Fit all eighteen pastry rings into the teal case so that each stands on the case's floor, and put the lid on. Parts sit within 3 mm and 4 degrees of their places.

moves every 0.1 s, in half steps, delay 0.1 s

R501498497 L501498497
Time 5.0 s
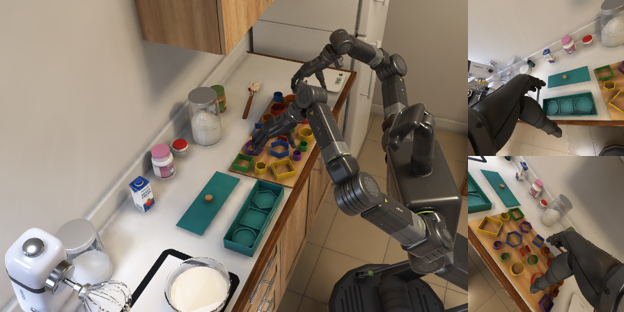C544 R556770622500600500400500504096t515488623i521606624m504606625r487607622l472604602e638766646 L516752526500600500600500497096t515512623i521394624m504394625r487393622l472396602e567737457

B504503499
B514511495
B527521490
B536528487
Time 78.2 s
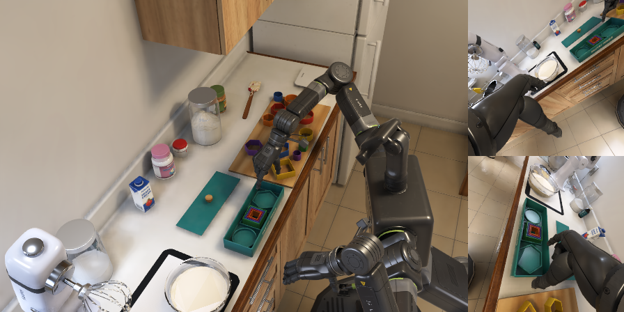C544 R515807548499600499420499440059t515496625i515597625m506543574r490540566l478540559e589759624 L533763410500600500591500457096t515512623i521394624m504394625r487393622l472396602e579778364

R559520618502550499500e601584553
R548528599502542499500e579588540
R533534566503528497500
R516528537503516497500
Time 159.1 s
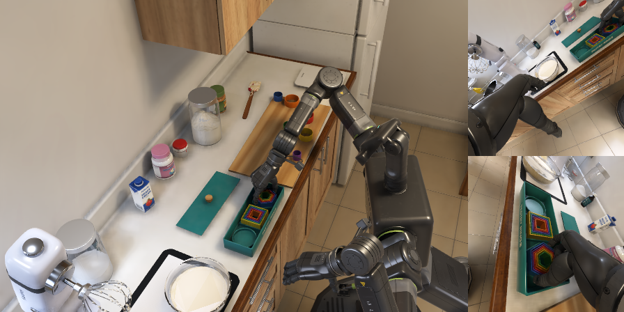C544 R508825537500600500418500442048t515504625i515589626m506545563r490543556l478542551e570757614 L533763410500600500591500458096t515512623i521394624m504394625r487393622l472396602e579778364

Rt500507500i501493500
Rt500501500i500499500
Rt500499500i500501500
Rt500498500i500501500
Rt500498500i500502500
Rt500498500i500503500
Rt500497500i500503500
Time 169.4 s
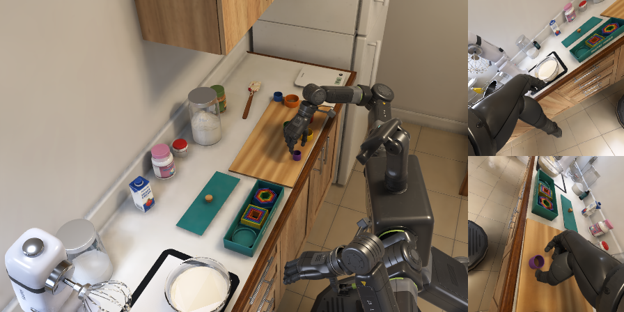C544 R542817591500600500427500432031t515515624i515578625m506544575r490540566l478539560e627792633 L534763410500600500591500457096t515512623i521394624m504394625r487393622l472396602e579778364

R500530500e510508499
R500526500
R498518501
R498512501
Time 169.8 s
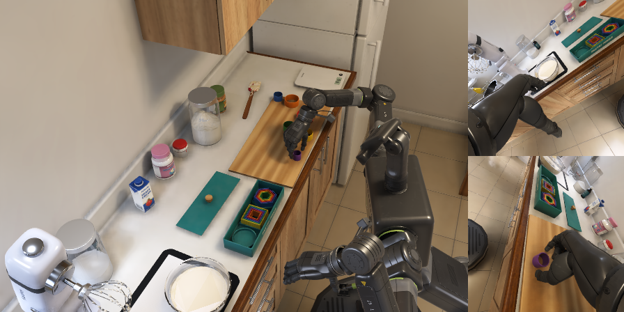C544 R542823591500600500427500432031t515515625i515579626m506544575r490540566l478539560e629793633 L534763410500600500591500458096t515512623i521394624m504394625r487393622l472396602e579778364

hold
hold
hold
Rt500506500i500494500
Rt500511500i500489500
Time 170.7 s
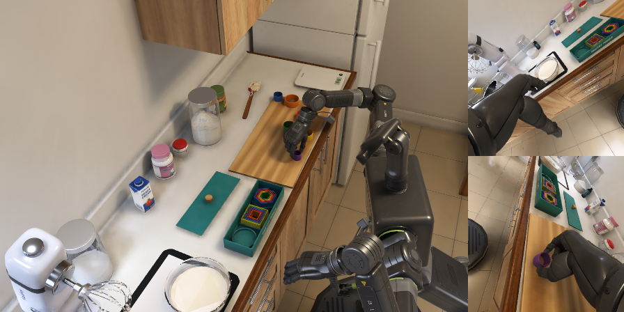C544 R542824591500600500427500432017t515524624i515569625m506544574r490540565l478539559e629793633 L534763410500600500591500457096t515512623i521394624m504394625r487393622l472396602e579778364

Rt501515497i502486497m500500497
Rm500500497r500500497l501501497
R499496498t501515497m500500497r500500497
R499490498m500500497l501500498
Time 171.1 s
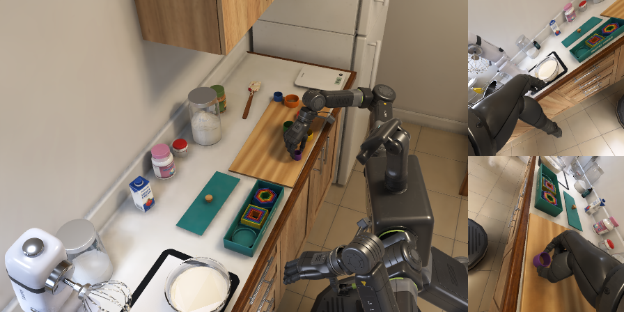C544 R542823591500600500427500432016t515525624i516568625m506544570r490540562l479540556e629793633 L534763410500600500591500457096t515512623i521394624m504394625r487393622l472396602e579778364

R499474498i501486496m500500497r500500497l500500498
R500450500
R495434494m500500497r500501497l500500498
R487432479500502500500
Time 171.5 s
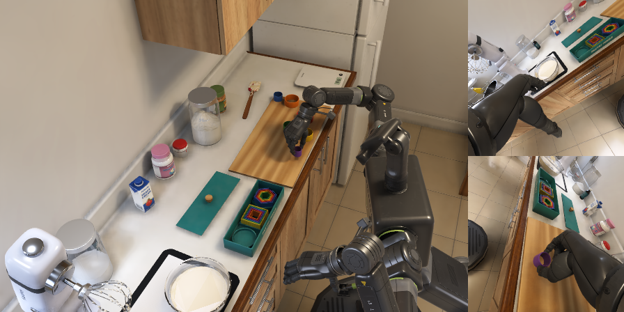C544 R542815591500600500427500432016t515525624i515568625m506544567r490540559l479540554e626793633 L534762410500600500591500458096t515512623i521394624m504394625r487393622l472396602e579778364

R474446454500506500500m500500497r500501498l500501498
R459466427500510500500
R445486405500510500500
R439496392500512500500m500501498r499501499l500501499
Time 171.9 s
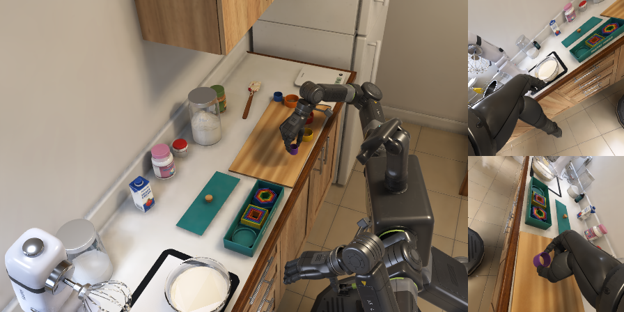C544 R534807578500600500423500436016t515525624i515568625m506544564r490541557l478541552e609790635 L534762410500600500591500458096t515512623i521394624m504394625r487393622l472396602e579778364

R436498386500514500500e372476486
R436498386500514500500e369472473
R438500387498512501500r500502499e374470461
R438500387498512501500
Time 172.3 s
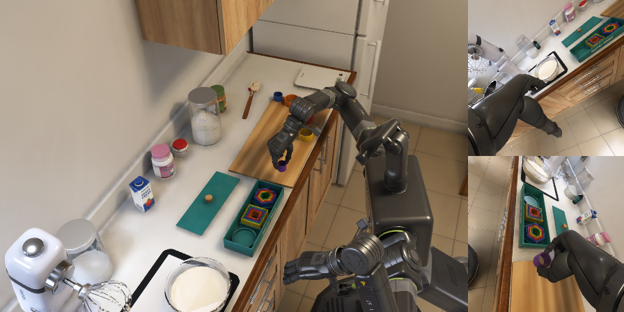C544 R520807551501600500417501444017t515525624i515568625m506545562r490543556l478542551e582785629 L533763410500600500591500457096t515512623i521394624m504394625r487393622l472396602e579778364

R438498387498514501500
R438500387500514503500
R438500387500514503500
R436500389500514500500e401468403
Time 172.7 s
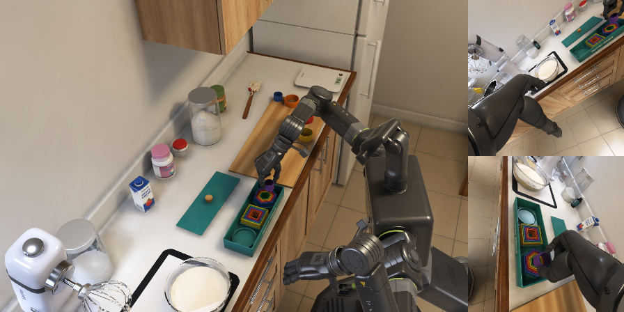C544 R508807531500600500413500451017t515525624i515568625m506545562r490543556l478542551e557779614 L533763410500600500591500458096t515512623i521394624m504394625r487393622l472396602e579778364

R437498390500514500500
R437498390498514501500
R441504395500512503500
R445512402500512503500
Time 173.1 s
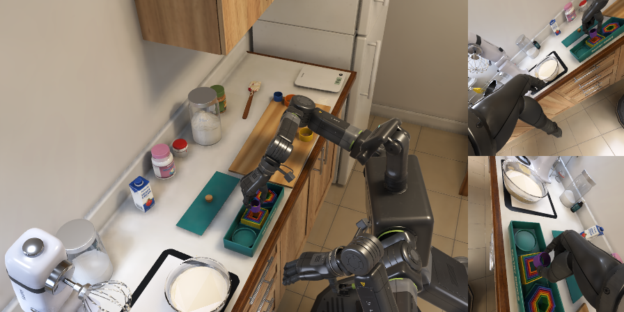C544 R494808505501600501408501460017t515525624i515568625m506545562r490543556l478542551e541775592 L533763410500600500591500458096t515512623i521394624m504394625r487393622l472396602e579778364

R454518421498510501500e460498413
R469526448498508501500e476504444
R482524476e488504471
R495518494e495508491
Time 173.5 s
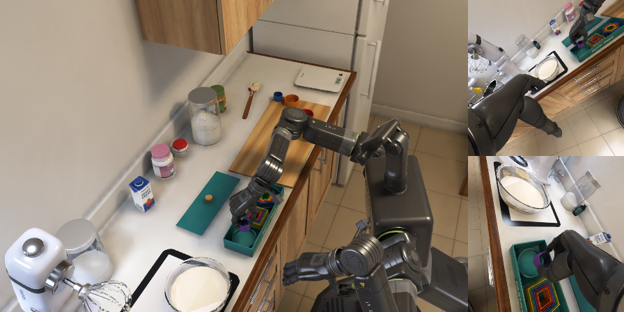C544 R488812494501600500407501464017t515525624i515568625m506545562r490543556l478542551e535775579 L533763410500600500591500458096t515512623i521394624m504394625r487393622l472396602e579778364

R500508503
hold
hold
hold
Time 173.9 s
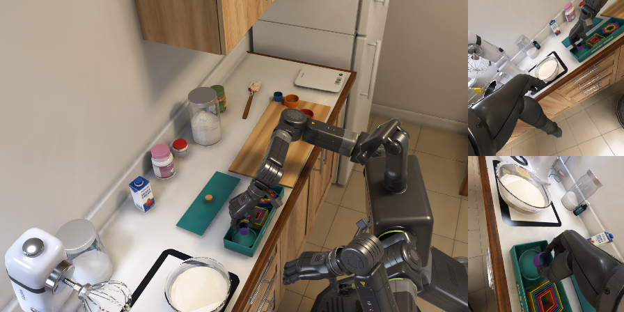C544 R488814494500600500406500465017t515525624i515568625m506545562r490543556l478542551e535776579 L533763410500600500591500457096t515512623i521394624m504394625r487393622l472396602e579778364

hold
hold
R504496505
hold
hold
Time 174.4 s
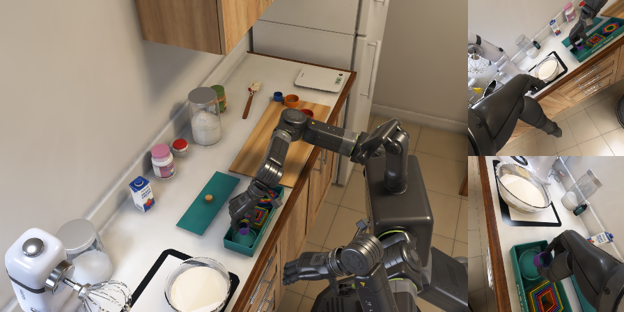C544 R488814495500600500406500465017t515525624i515568625m506545562r490543556l478542551e535776579 L533763410500600500591500458096t515512623i521394624m504394625r487393622l472396602e579778364

hold
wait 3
R503504500
R503514500500502500500
R503524500
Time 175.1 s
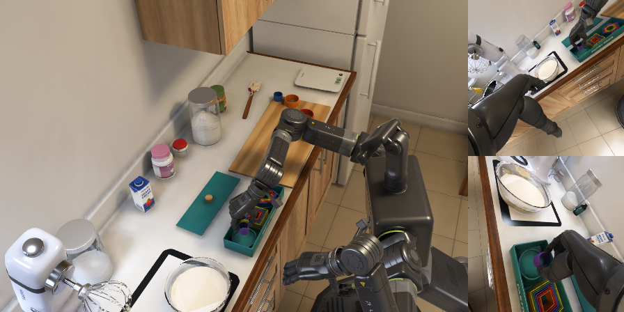C544 R488815494500600500406500465017t515525624i515568625m506545562r490543556l478542551e534776579 L533763410500600500591500458096t515512623i521394624m504394625r487393622l472396602e579778364

R503528500
R504530502
R503528503
R503524503
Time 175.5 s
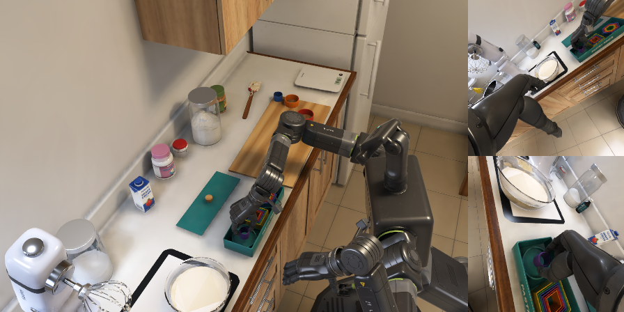C544 R488822494500600500406500465017t515525624i515568625m506545562r490543556l478542551e534780579 L533763410500600500591500458096t515512623i521394624m504394625r487393622l472396602e579778364

R501518502
R501512502
R501506502
hold
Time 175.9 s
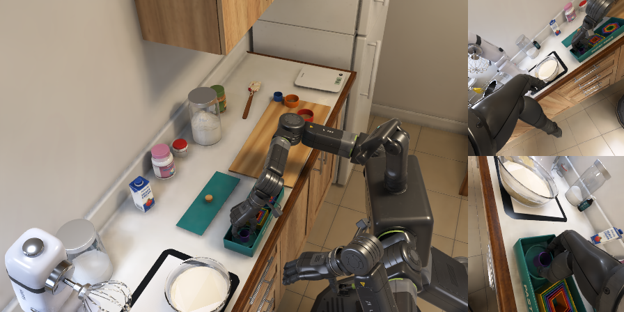C544 R488824494500600500406500465017t515525624i515568625m506545562r490543556l478542551e534782580 L533763410500600500591500457096t515512623i521394624m504394625r487393622l472396602e579778364

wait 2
Rt500507499i501493499
Rt501500500i500499500
Rt500499500i500501500
Rt500499500i500501500
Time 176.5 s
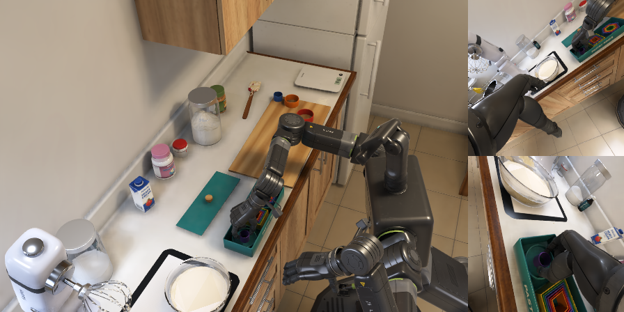C544 R488825494500600500406500465019t516523625i515569626m506545562r490543556l478542551e534782580 L533763410500600500591500458096t515512623i521394624m504394625r487393622l472396602e579778364

Rt500498500i500502500
Rt500498500i500503500
Rt500492500i500509500m500499504r500498504l500499503
Rt499489500i500511500m500499506
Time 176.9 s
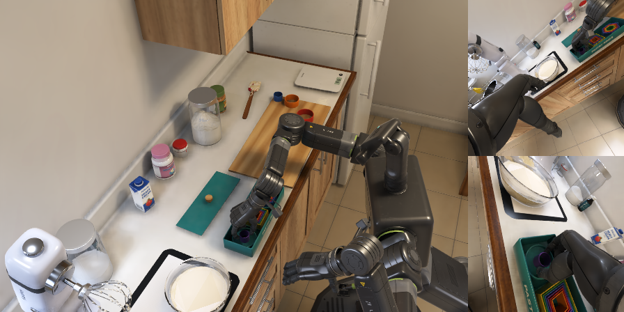C544 R488824494500600500406500465022t515521625i515572625m506545562r490543556l478542551e534782580 L533763410500600500591500458096t515512623i521394624m504394625r487393622l472396602e579778364

Rt500491500r500498507l501498506
Rm500500506r500500504l501500503
Rm500500506r500500504l500500503
Rm500500505r500500502l500500502
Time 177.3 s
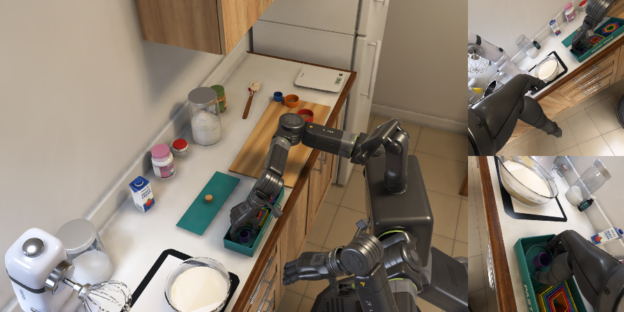C544 R488824494500600500406500465036t515511625i515582625m506544571r490541563l478540557e534782580 L533763410500600500591500458096t515512623i521394624m504394625r487393622l472396602e579778364

R504496502r500500502
R504490502r500500502
R501472502m500500501l501500501
R501448502r500499501
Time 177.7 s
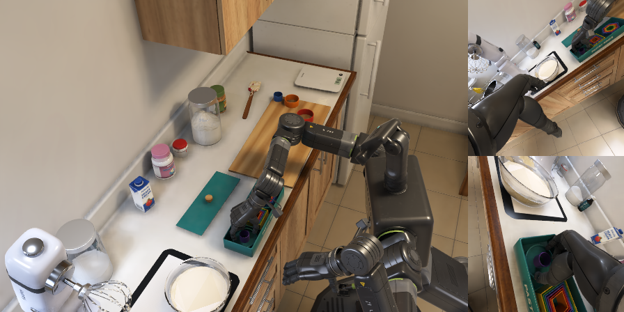C544 R488823494500600500406500465037t515511625i515582625m506544574r490541565l478540558e534781580 L533763410500600500591500458096t515512623i521394624m504394625r487393622l472396602e579778364

R505432512500502500500r500499501e508458501
R508426530500506500500l500499501
R514440559500514500500
R521460592500520500500
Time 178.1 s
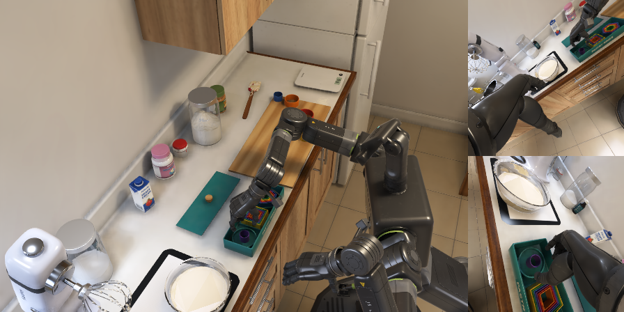C544 R489810498500600500405500468037t515511625i515582625m506544574r490540566l479539559e537773583 L533763410500600500591500458096t515512623i521394624m504394625r487393622l472396602e579778364

R527480617500526500500
R528492631500530500500e555496592
R530498633500530500500
R530498633502530499500
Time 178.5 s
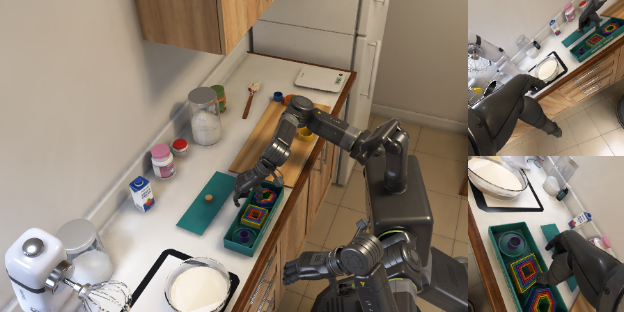C544 R495807525499600499401499489037t515511625i515582625m506544574r490540566l479539560e548773602 L533763410500600500590500457096t515512623i521394624m504394625r487393622l472396602e579778364

R530500633502530499500
R530498633502530499500
R529500636500530500500e584516573
R529500636500532500500e587514565
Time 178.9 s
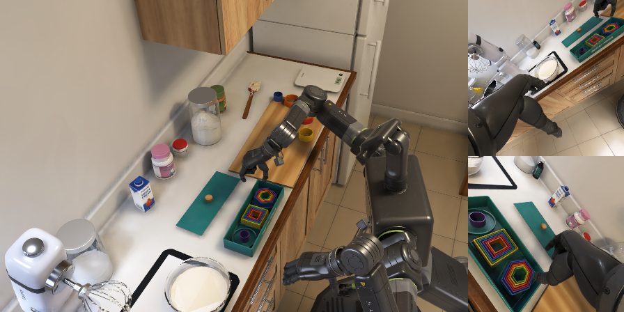C544 R500807549500600500400500508037t515511625i515582625m506544574r490540566l479539560e563777618 L533763410500600500591500458096t515512623i521394624m504394625r487393622l472396602e579778364

R530498633502530499500e585518556
R529498636502530499500e586520548
R528500631502530499500e585522541
R530498633500532500500
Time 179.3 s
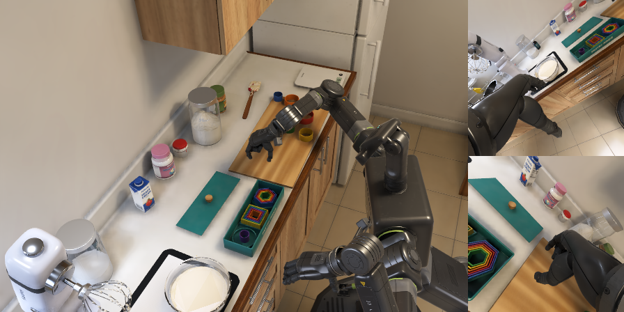C544 R506807577500600500404500530037t515511625i515582625m506544574r490540566l479539560e582781629 L533763410500600500591500457096t515512623i521394624m504394625r487393622l472396602e579778364

R528498631500530500500
R528498634500530500500
R527500633502530499500
R528500631502530499500
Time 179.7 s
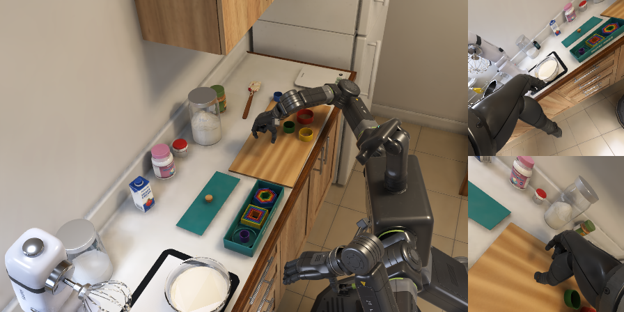C544 R512807607500600499414500552037t515511625i515582625m506544574r490540566l479539560e597786633 L533763410500600500591500458096t515512623i521394624m504394625r487393622l472396602e579778364

R528498631502532499500
R527498630501530502500
R528498631501530502500
R528500631500530500500
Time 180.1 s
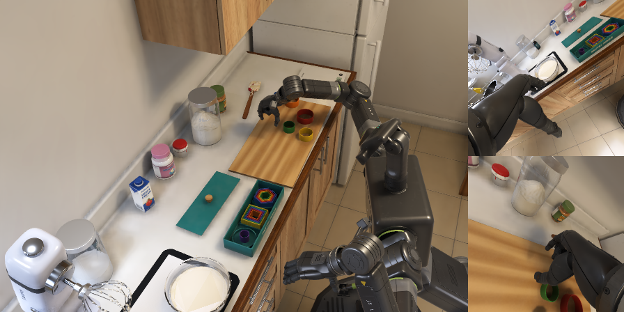C544 R517807631500600499426500567037t515511625i515582625m506544574r490540566l479539560e607789635 L533763410500600500591500458096t515512623i521394624m504394625r487393622l472396602e579778364

R527498633502532499500
R525498631503530500500
R527500630503530500500
R528502631501530502500
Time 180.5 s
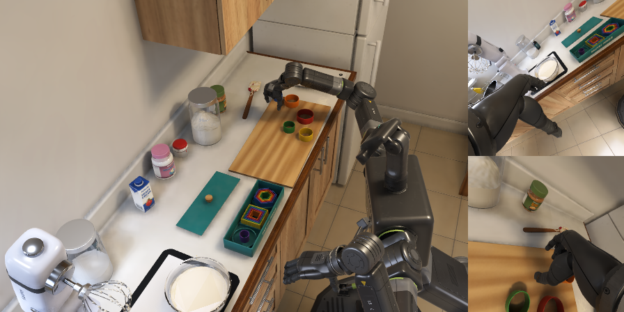C544 R523807659500600500442500581037t515511625i515582625m506544574r490540566l479539560e610790635 L533763410500600500591500458096t515512623i521394624m504394625r487393622l472396602e579778364

R527508627500530500500
R523518620503528500500
R518526598503524500500e483494502
R511530565503516500500e490496501
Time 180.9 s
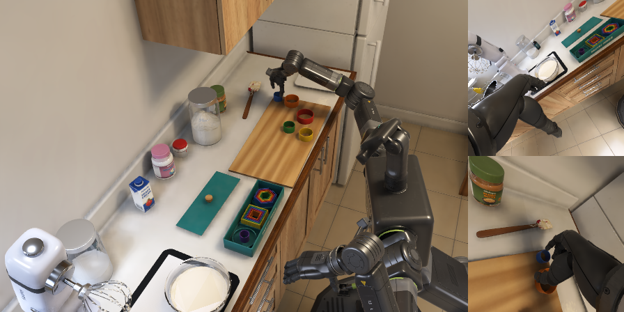C544 R529811687500600499462501592037t515511625i515582625m506544574r490540566l479539560e607790635 L533762411500600500591500458096t515512623i521394624m504394625r487393622l472396602e579778364

R505526533503508500500e496500501
R499518511e498504501
R498506501e501502502
Re501500502
